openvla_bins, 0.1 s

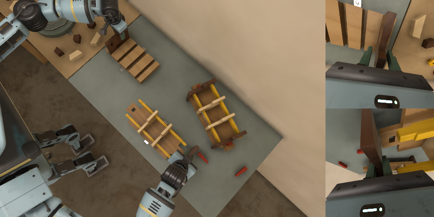R 115 207 1016, 37 -19 91, -72 -68 15, 16. L -215 -369 1138, 0 23 97, -72 -67 16, 42. Base. Camera 1137, 0 -23 -97

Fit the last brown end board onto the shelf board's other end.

128 128 128 128 128 128 2 128 128 128 128 128 128 97 128 128 128
